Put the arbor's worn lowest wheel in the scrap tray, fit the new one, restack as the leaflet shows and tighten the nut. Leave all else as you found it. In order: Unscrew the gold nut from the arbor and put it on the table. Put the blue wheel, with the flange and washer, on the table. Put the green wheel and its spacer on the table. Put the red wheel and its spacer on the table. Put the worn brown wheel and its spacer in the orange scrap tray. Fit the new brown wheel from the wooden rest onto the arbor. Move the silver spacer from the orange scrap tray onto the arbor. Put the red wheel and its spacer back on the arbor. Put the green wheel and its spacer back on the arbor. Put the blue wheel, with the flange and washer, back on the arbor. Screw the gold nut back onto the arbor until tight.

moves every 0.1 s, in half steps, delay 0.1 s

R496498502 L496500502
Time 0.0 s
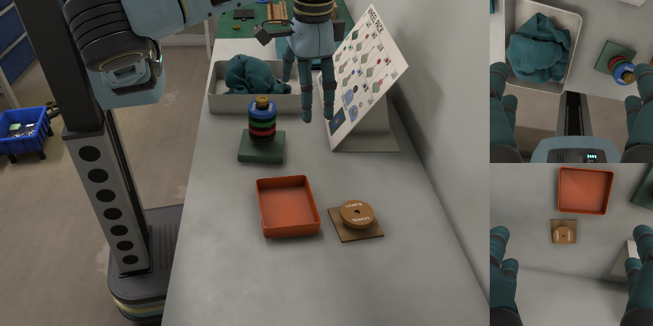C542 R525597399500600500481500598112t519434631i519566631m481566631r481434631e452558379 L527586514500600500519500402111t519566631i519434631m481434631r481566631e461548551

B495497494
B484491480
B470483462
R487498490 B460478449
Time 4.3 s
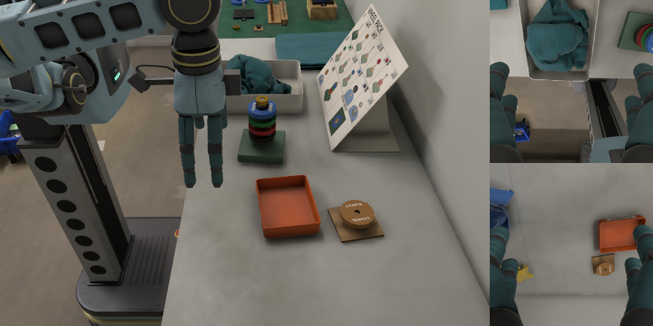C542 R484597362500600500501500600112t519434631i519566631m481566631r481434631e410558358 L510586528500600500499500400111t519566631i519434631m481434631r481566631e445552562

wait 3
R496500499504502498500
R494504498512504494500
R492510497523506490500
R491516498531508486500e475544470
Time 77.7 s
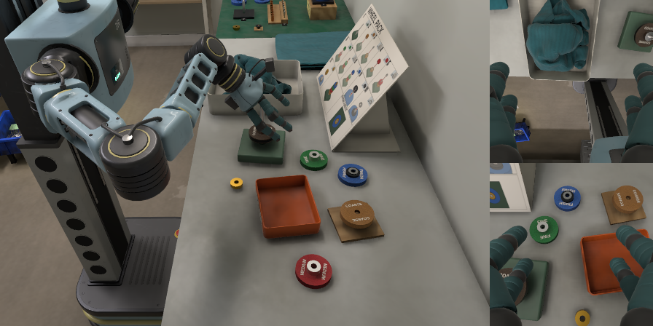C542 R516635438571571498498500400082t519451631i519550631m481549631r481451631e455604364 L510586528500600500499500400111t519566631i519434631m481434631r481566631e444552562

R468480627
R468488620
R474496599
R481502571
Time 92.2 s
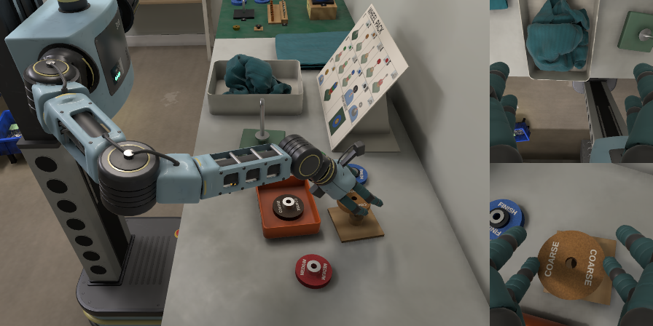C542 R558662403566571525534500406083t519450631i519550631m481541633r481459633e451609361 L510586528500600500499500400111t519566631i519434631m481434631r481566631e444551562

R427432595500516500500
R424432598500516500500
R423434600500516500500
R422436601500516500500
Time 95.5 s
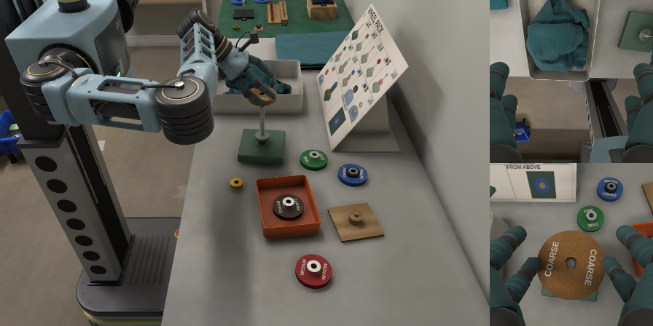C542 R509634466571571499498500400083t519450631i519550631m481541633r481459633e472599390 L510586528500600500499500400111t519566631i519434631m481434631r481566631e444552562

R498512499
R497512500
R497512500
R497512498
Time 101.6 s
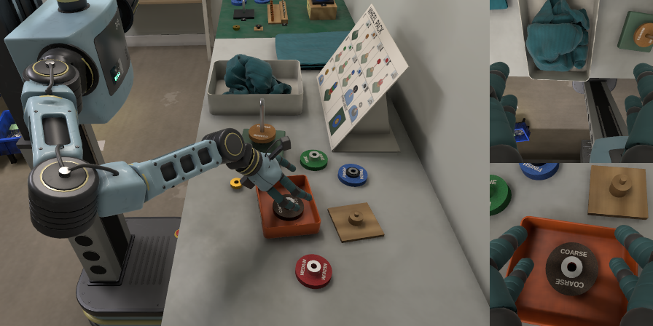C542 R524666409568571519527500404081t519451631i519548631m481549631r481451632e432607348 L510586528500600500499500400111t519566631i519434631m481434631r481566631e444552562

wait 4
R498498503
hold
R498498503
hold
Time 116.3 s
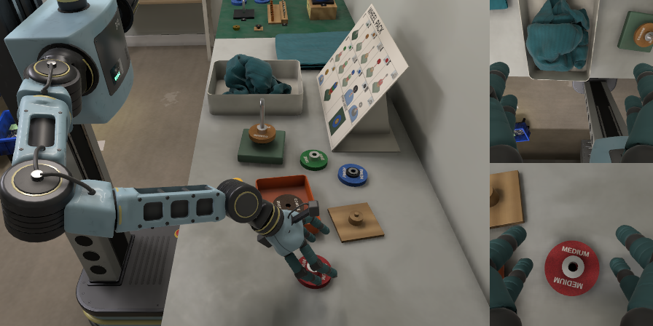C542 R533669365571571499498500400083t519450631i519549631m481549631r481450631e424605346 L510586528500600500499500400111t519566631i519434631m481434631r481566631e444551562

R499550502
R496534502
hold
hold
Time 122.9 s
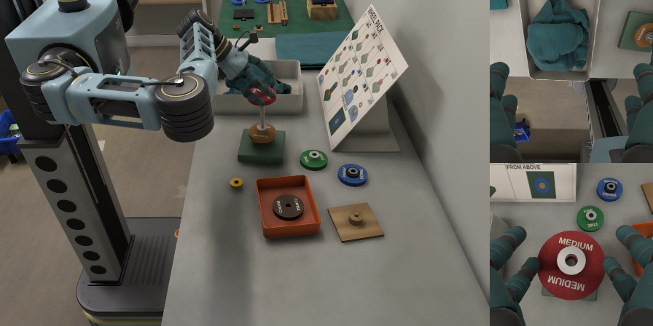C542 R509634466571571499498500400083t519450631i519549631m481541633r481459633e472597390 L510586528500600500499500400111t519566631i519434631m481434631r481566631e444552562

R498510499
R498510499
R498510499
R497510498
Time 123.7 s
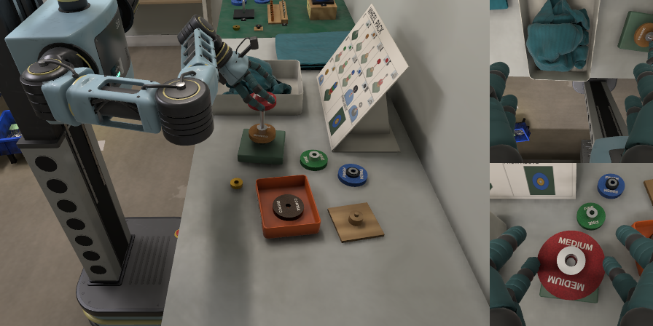C542 R509638466571571499498500400083t519450631i519549631m481540633r481459633e472599390 L510586528500600500499500400111t519566631i519434631m481434631r481566631e444552562

R498506499
R497506500
hold
hold
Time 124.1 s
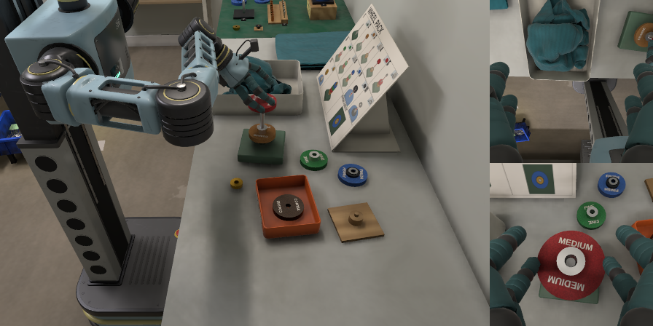C542 R509639466571571499498500400083t519450631i519549631m481540633r481459633e472600390 L510586528500600500499500400111t519566631i519434631m481434631r481566631e444552562

hold
R498514499
R498532499
R497554498
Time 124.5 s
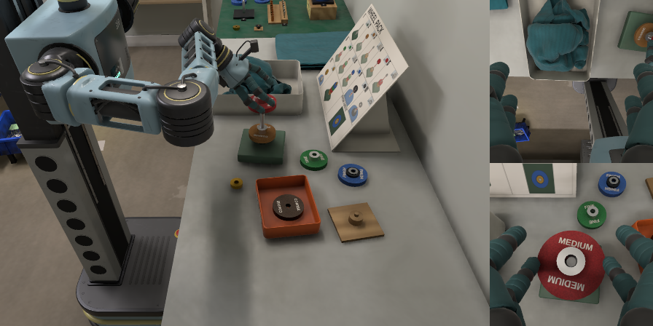C542 R509640466571571499498500400083t519450631i519549631m481540633r481459633e472600390 L510586528500600500499500400111t519566631i519434631m481434631r481566631e444552562

R497568498
R497570498
R498562499
R497546500
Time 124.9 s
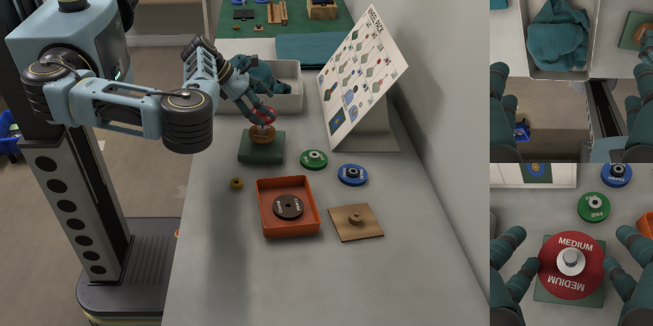C542 R509650466571571498498500400083t519450631i519549631m481540633r481459633e472605391 L510586528500600500499500400111t519566631i519434631m481434631r481566631e444552562

R497530500
hold
R497506498
hold
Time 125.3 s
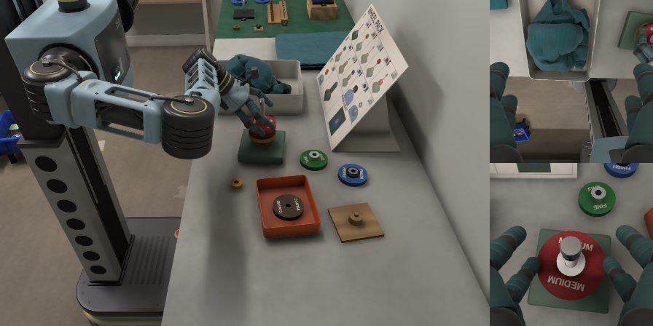C542 R509657466571571499498500400083t519450631i519549631m481541633r481459633e471608391 L510586528500600500499500400111t519566631i519434631m481434631r481566631e444552562

hold
R498498499
hold
Rm500494500r500506500
Rm500499500r500499500
Rt500498500i500502500m500502500r500498500
Rt500495500i500505500m500504500r500496500
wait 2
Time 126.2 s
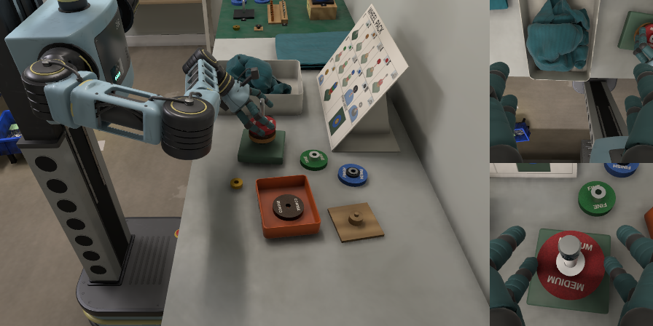C542 R509657466571571499498500400086t519449631i519551631m481542633r481456633e471608391 L510586528500600500499500400111t519566631i519434631m481434631r481566631e444552562

Rm500506499r500495499
Rm500508499r500493499
Rm500508498r500493498
Rm500506498r500494498
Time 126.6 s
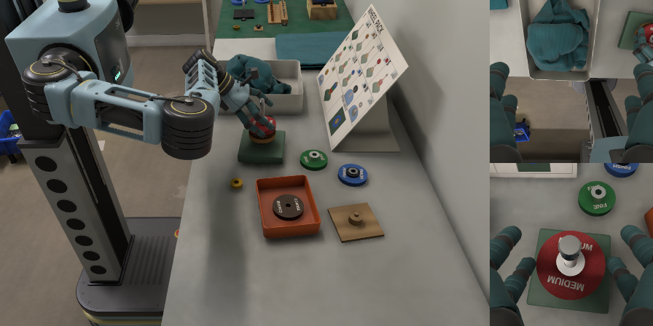C542 R509657466571571499498500400092t519446631i519554631m481548633r481452633e471608391 L510586528500600500499500400111t519566631i519434631m481434631r481566631e444552562

Rm500504499
hold
hold
R498484499t500503500i500496500m500497500r500504500
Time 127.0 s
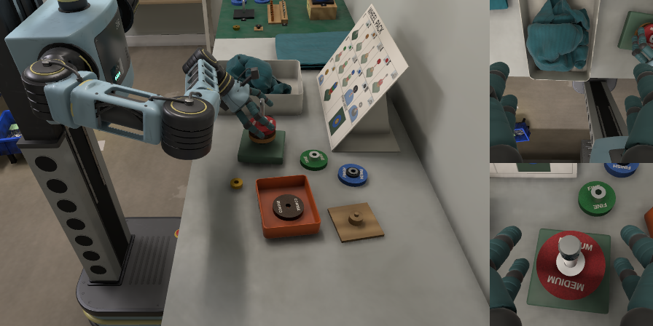C542 R509657466571571499498500400092t519446631i519554631m481554632r481446631e471608391 L510586528500600500499500400111t519566631i519434631m481434631r481566631e444552562

R500468497t500513501i500480501m500481501r500520501
R512442494500496500500t500504500i500496500m500496500r500504500
R527428488500490500500t500507500i500490500m500491500r500510500
R553428477500482500500t500497499i500506499m500506499r500494499
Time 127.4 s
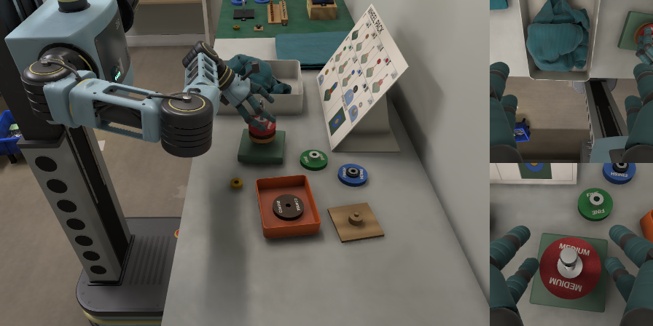C542 R510651466571571500499500400075t519453632i519544632m481545632r481456632e471606390 L510586528500600500499500400111t519566631i519434631m481434631r481566631e444552562

R576442467500474500500
R596474460500470500500
R604506457501466498500
R603546458501466498500r500498500
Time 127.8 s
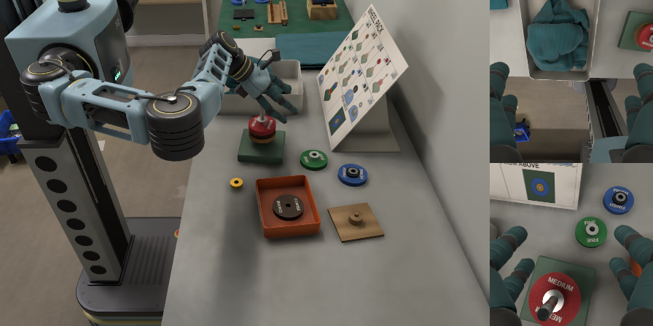C542 R523643461569571510514500401081t519451631i519548631m481549632r481452631e468601382 L510586528500600500499500400111t519566631i519434631m481434631r481566631e444552562

R593578461501468498500
R577602466501474498500
R560610471501480498500
R540598481501484498500
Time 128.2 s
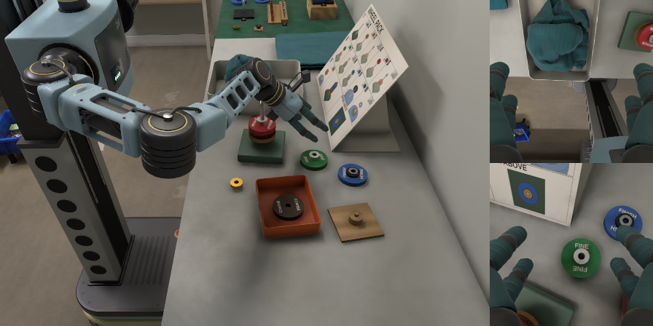C542 R539655455567571522531500405082t519451631i519549631m481550631r481451631e465606377 L510586528500600500499500400111t519566631i519434631m481434631r481566631e444552562

R524576488
R510546493
hold
hold
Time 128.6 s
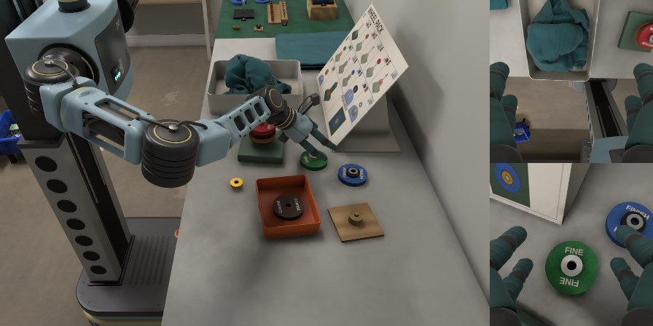C542 R544668453566571526536500407082t519451631i519549631m481550631r481450631e465612378 L510586528500600500499500400111t519566631i519434631m481434631r481566631e444552562

hold
hold
R499520502
R499540502
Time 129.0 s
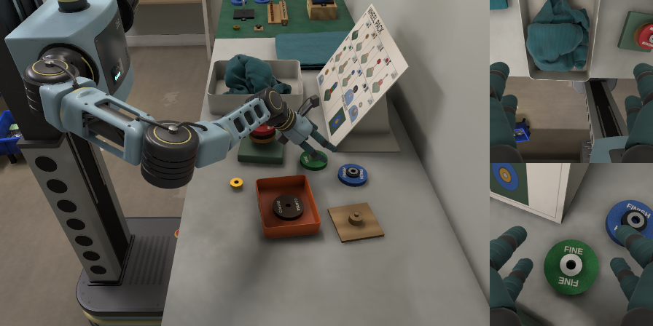C542 R544668453566571526536500407082t519451631i519549631m481550631r481450631e465612378 L510586528500600500499500400111t519566631i519434631m481434631r481566631e444552562

R499552502
R497550500
R497532500
R496516499
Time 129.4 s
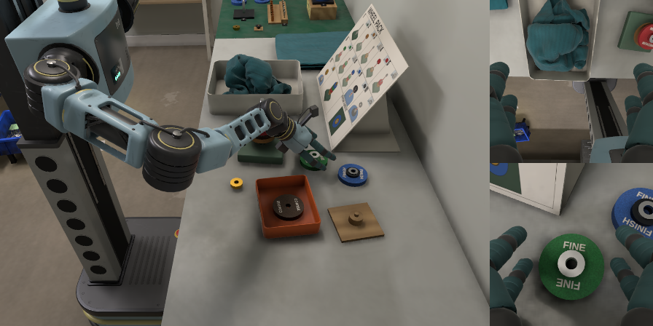C542 R544676453566571526536500407082t519451631i519549631m481550631r481450631e465616379 L510586528500600500499500400111t519566631i519434631m481434631r481566631e444552562

hold
hold
hold
Rm500492500r500508500
Rm500483501r500517501
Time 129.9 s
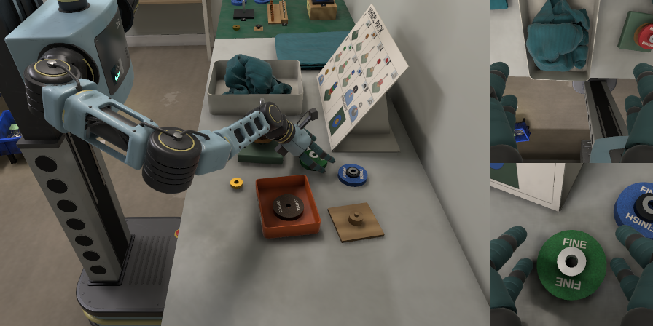C542 R544678453566571526536500407082t519451631i519549631m481550631r481451631e464617379 L510586528500600500499500400111t519566631i519434631m481434631r481566631e444552562

Rm500486501r500513501
Rm500488501r500511501
Rm500488501r500511501
hold
hold
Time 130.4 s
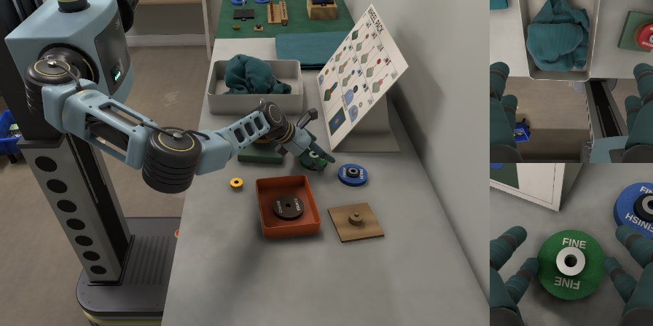C542 R544678453566571526536500407082t519451631i519549631m481541633r481458633e464617379 L510586528500600500499500400111t519566631i519434631m481434631r481566631e444552562

hold
Rr500512500
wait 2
R500484500
R500468500
R497454500
R494450501
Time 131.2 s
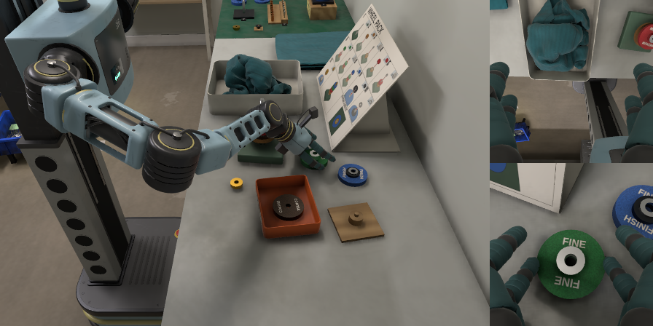C542 R544676453566571526536500407082t519451631i519549631m481541633r481458633e465616379 L510586528500600500499500400111t519566631i519434631m481434631r481566631e444552562

R493448502
R493448502
R492448501500502500500
R490448503e504474498
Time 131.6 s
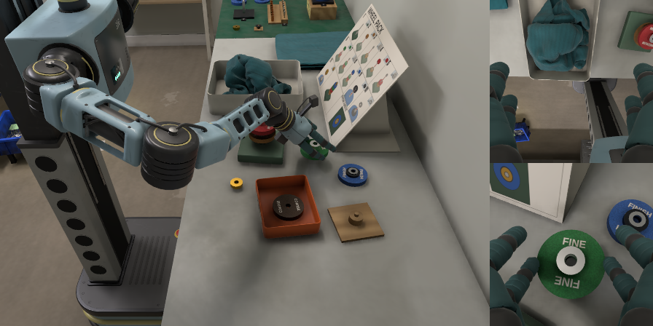C542 R544667453566571526536500407082t519451631i519549631m481541633r481458633e465612377 L510586528500600500499500400111t519566631i519434631m481434631r481566631e444552562

R488448503500504500500e504470498
R485448506500504500500e502472497
R482448507500506500500
R480448507500506500500
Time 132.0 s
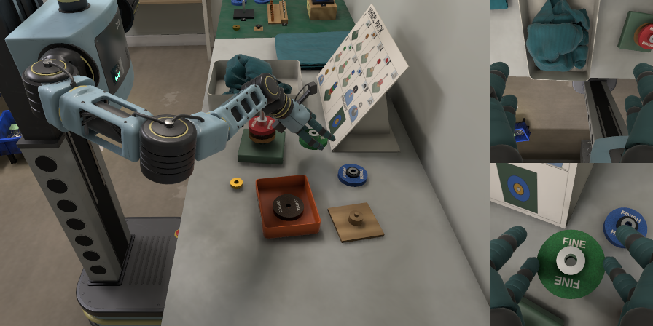C542 R542659454566571524534500406082t519451631i519549631m481541633r481458633e465608376 L510586528500600500499500400111t519566631i519434631m481434631r481566631e444552562

R480448507500506500500
R477450507500508500500
R473448509500508500500
R469448511500510500500
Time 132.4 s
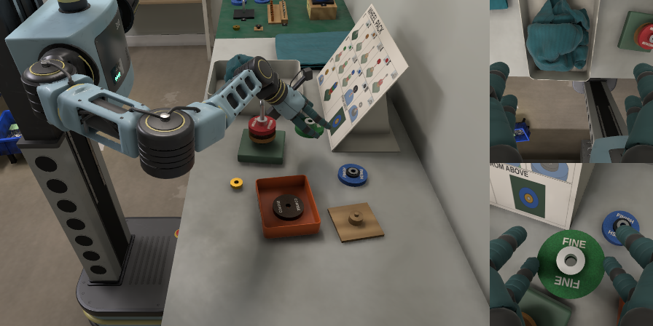C542 R539650455567571522531500405082t519451631i519549631m481541633r481458633e465604376 L510586528500600500499500400111t519566631i519434631m481434631r481566631e444552562

R465448513500510500500
R461448515500512500500
R454448517500514500500
R450448519500516500500
